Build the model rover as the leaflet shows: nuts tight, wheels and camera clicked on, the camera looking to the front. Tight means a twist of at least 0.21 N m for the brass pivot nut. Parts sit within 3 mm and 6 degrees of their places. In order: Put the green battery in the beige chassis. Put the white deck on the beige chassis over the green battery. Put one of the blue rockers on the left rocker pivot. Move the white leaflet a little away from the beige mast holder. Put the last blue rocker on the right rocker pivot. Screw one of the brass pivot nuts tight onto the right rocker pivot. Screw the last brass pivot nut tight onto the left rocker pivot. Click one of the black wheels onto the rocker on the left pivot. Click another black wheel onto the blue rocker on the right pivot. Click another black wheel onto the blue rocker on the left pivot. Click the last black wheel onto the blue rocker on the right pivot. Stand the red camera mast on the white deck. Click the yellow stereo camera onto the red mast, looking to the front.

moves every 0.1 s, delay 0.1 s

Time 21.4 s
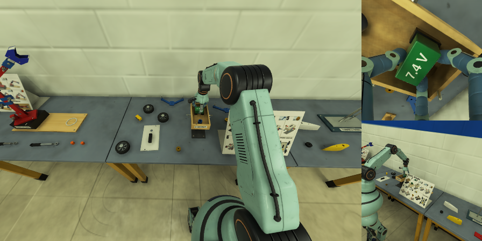C551 R537657397500600502501498600043t500468647i524515646m476515647e546553318

hold
hold
hold
R500502500
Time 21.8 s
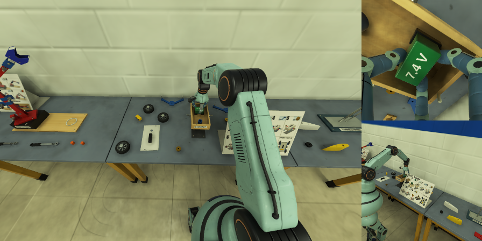C551 R537657397500600500500500600043t500468647i524516646m476515647e546554319

R500504500
R500505500
R500504500
R499503500
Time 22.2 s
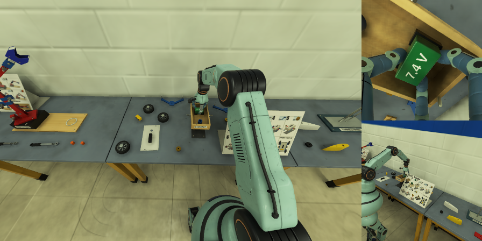C551 R537659397500600500501500600043t500468647i524515646m476515647e546555319

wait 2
R500501500t500506498i500496500m502496499
R500500500t500502500i500499500m501499500
Rt500499500i501501500m499501500
R499499500t500497500i503501500m497501500
Rt500495500i505502500m495502500
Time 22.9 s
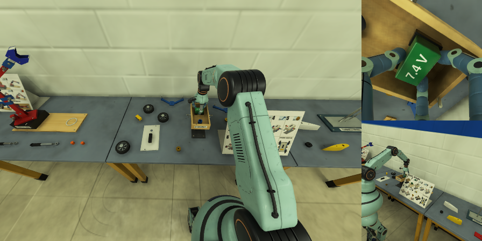C551 R537659397499600500501500600046t500467647i525517646m475516647e546556320

Rt500489499i512505500m487506499
Rt500492500m490505500
Rt500496500i508503501
Ri509503501
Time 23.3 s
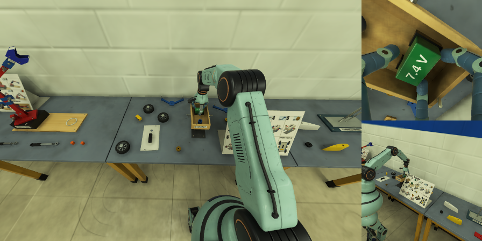C551 R537659397500600500501500600060t500458647i529519645m469519646e546556320

R500497501i510503501m492503500
R500485500i511503501m491503500
R498472499500499500500i512503501m490503500
R486465497500493500500i505501500m496501500
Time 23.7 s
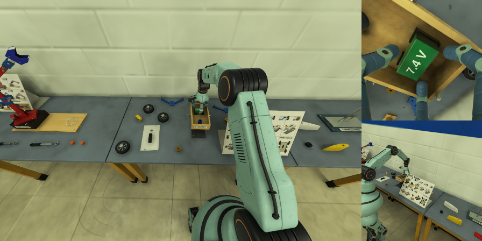C551 R537655397500600500500500600069t500458647i537521647m463521646e546554319

R471466495500486501500i498499500m501499500
R453482491501478501500i496499500m503499500
R441499488501472501500
R436509485501469501500
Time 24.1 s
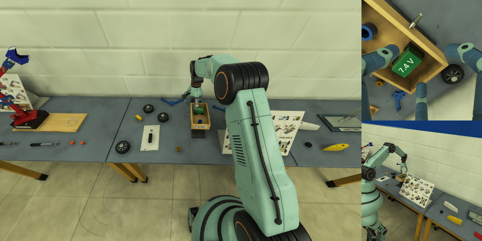C551 R522644394498600501476498597069t500458647i538521647m462521646e541548315

R437511482502468502500
R439512479502468501500
R440514476502468501500
R441518474501468500500
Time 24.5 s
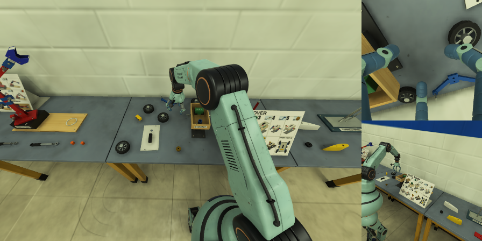C551 R491650385496600503429495570068t500458647i537521647m463521646e525549311

R443520473501468499500
R445520471500469499500
R446521469500469499500
R450519469500471498500
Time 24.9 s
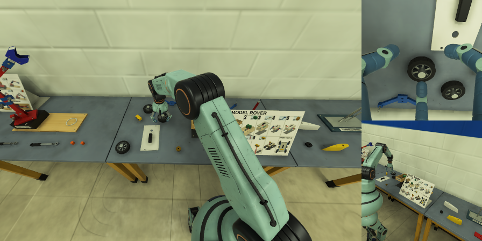C551 R470658374497600501407497535068t500458647i537521647m463521646e515553308

R454520469500474498500
R463522474500479499500
R474524481500485499500
R485524489500491500500
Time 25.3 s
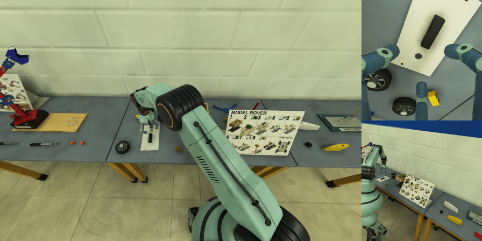C551 R451668361500600501400500498068t500458647i537521647m463521646e501561304

R493521494499496500500
R498512498
hold
hold
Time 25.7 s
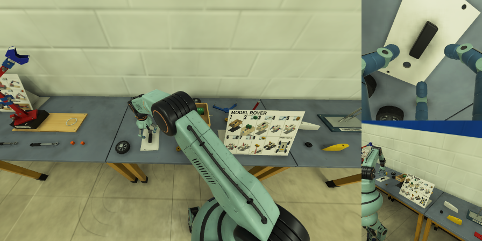C551 R449674359500600500400500494068t500458647i537521647m463521646e499565304

hold
R500510499501500500500t500506500i495497500m504498500
R499520498
R499523498t500506500m504498500
R499521499i496498500m504497500
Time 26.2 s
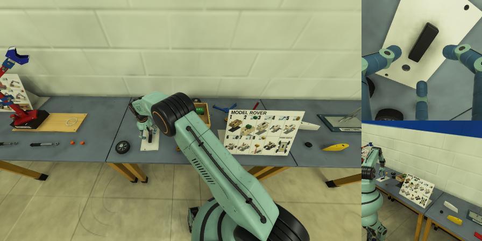C551 R449680359500600501400500494060t500463647i533519647m466520647e498569305

R500518499t500505499i495497499m505497499
R500514500t500501500i498499500m502498500
R500510500
R500508500
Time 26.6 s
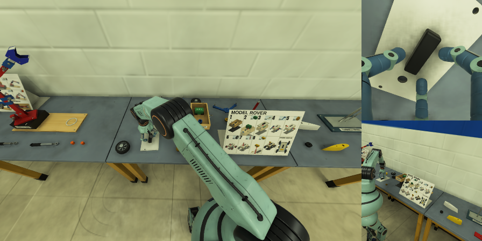C551 R449686358500600501400500494051t500467647i529517646m470517646e497572306

R500505500t500499500
hold
hold
hold
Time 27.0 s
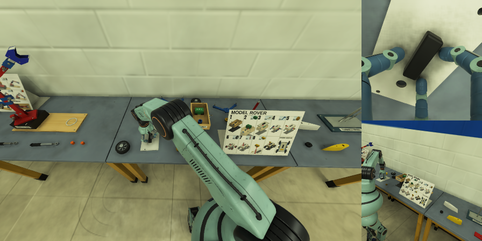C551 R449688358500600501400500494053t500465647i530517647m469517646e497574306

Rt500513500i489494500m510495500
hold
Rt500513500i489493500m511494500
Ri493496500m511494500
Rt500500499i495496499m502499500
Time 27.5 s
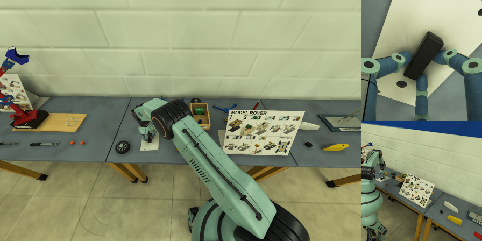C551 R449688358500600501400500494032t500477647i521512647m478513647e497574306

Rt500504498i497498498m501499499
Rt500508497i494495497m503496497
Rt500511496i492494496m507494496
Ri493493496
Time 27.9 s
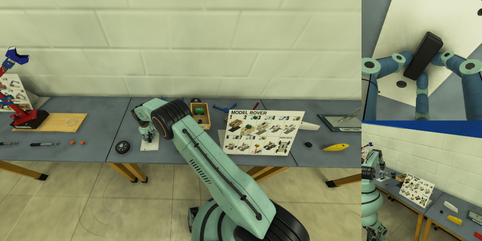C551 R449688358500600501400500494027t500478647i517512647m482512646e497574306

Rt500509497m506494497
Ri496493497
Rm504493498
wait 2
R500494500
R500488500i497492498m503493498
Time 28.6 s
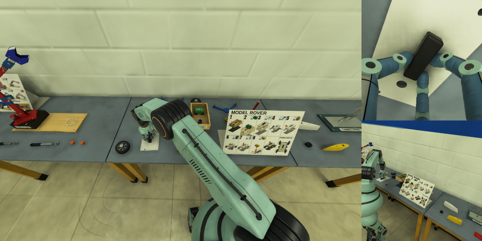C551 R449688358500600501400500494024t500478647i515511646m484511646e497573306

R500482500
R500479500i494495497m506495497
R500477500
R500479499
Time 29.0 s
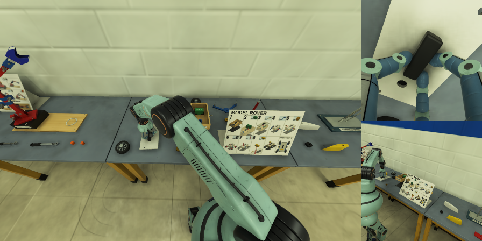C551 R449682358500600501400500494024t500477648i515510646m484511646e498569305

R500487499
Ri496493497m503495497
R500499501
hold
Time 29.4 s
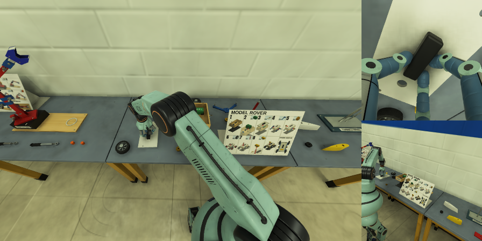C551 R449676358500600501400500494022t500477647i513511645m486511645e499565304

hold
Rt500510496i497493498m502494499
R502494500500502500500
R505482501500505500500
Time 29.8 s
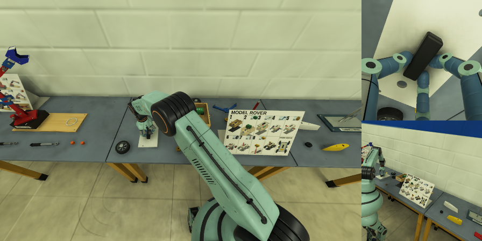C551 R449676358500600501400500494022t500477647i514511645m486511645e499565304

R514478504499511500500
R525484507499520500500
R532492511499527500500
R535495511498530500500
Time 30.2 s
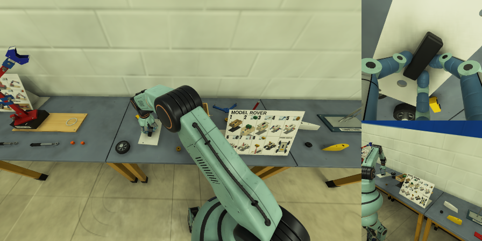C551 R456668361500600500401500517022t500477647i513511646m486511645e505558304

R536495510498531500500
R534493510499529500500
R530494508500525500500
R525494506500522500500
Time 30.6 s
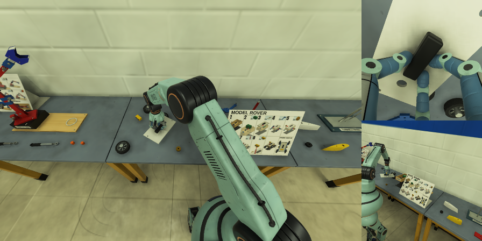C551 R470666365499600498416500554022t500477647i513511646m486511645e511554306

R520494504500518500500
R516495503500513500500
R510497502500508499500i498492498m501494498
R504498501500504499500
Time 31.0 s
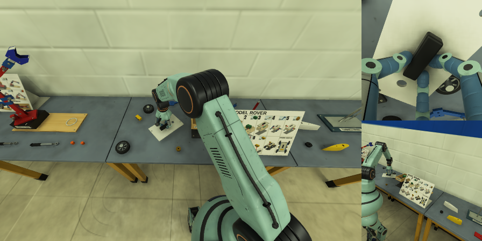C551 R479664367498600499433499575022t500477647i513511646m486511645e517550307

hold
hold
hold
B503503499
B508509497
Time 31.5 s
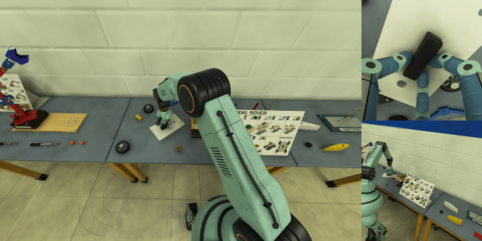C551 R480664367499600499436500577022t500477648i514510646m486511645e517549307

B515515496
Ri499492498m500494499 B521521494
B525526492
Ri495495497m504496498 B529530491
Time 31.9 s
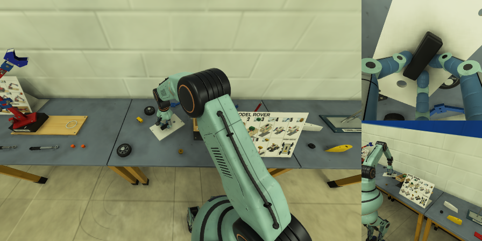C551 R480664367499600499436500577022t500477648i514510646m486510645e517549307

B532533491
B533534490
B534534490
B533534490
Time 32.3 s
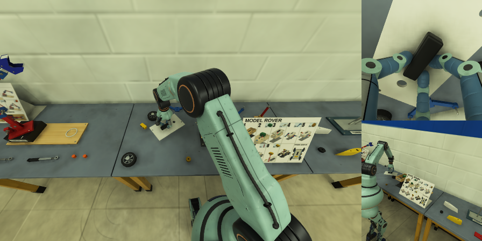C551 R480664367499600499436500577022t500478647i513511645m486511645e516549308

B532533490
B529529491
B525525492
Ri497493497m503494497 B520521494
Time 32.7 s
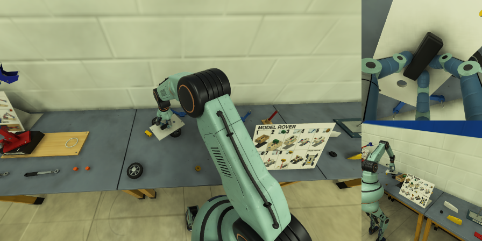C551 R480664367499600499436500577022t500478647i513511645m486511645e517549308

B515516496
B509510497
hold
R502498499500500501500
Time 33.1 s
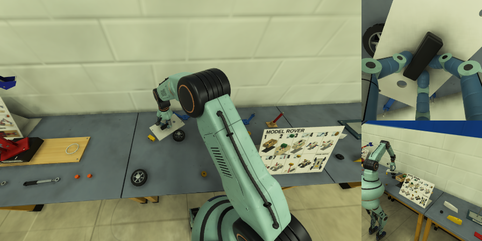C551 R480664367499600499436500577022t500477647i513511645m486511645e518549306

hold
hold
hold
R508497501500507500500
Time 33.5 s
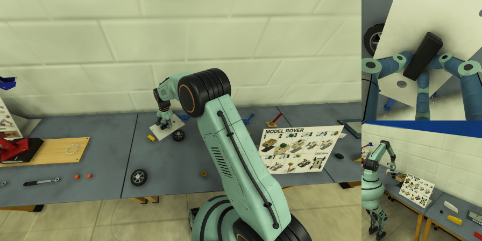C551 R480664367498600499436500577022t500477647i513511645m486511645e517549307

R517493500499515500500
R524488500499521500500i496495497m503495498
R529486499499526500500
R532483497498530500500
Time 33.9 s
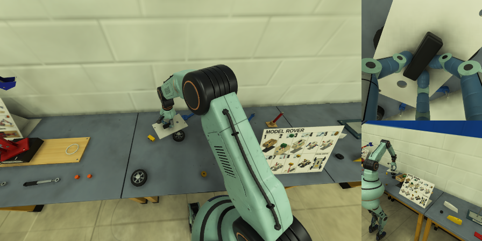C551 R486661367498600498452500588022t500477647i513511645m486511645e521546306

R533482496498532500500
R534482495498532500500
R535482494498532499500i497494498
R535482493498532499500
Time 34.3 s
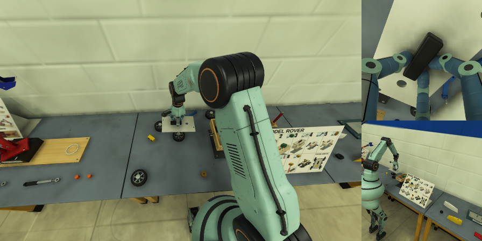C551 R502653365496600497503503600021t500478647i512511644m486511645e532535302

R535483492498532499500
R536483490498532499500
R535483490498532499500
R534483489498532500500
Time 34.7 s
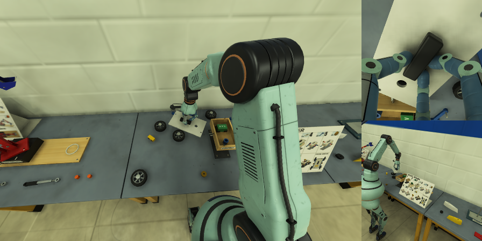C551 R518645361496600497550505587021t500478647i512511645m486511645e541528296

R534484488499532500500
R534484487499532499500
R533485487498532499500
R530488488499530499500
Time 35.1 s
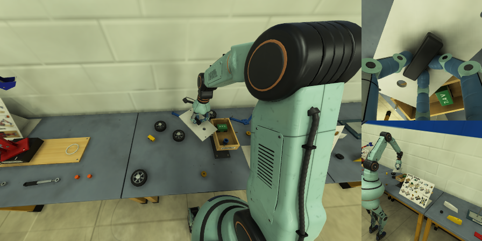C551 R531639357495600497581506558021t500478647i512511645m486511645e547522290

R527492488499528500500
R523499489499524500500
R518507491499519500500i498493498
R511515494500512499500
